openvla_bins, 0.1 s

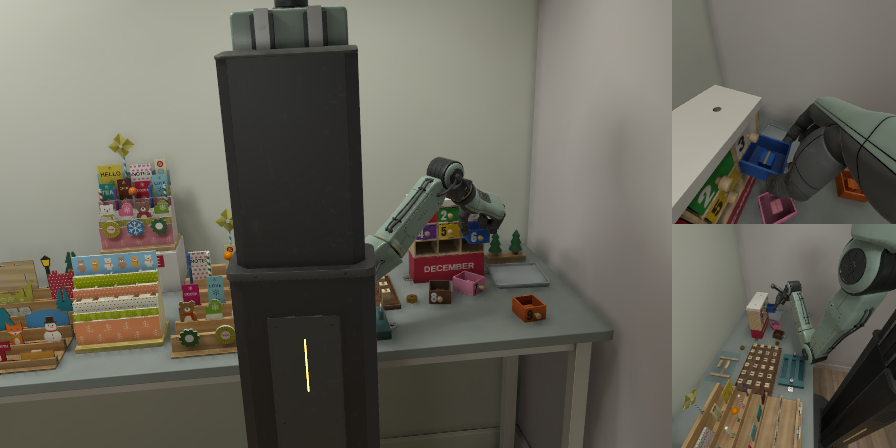R 382 14 1755, 1 69 73, 100 -8 6, 33, tips 19 20 148, 19 90 150, 8 54 76, -14 51 68. Base. Camera 781, -5 -94 -33

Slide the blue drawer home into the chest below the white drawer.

128 128 128 128 128 128 38 128 128 128 128 128 128 128 128 128 128 128 128 128 128 128
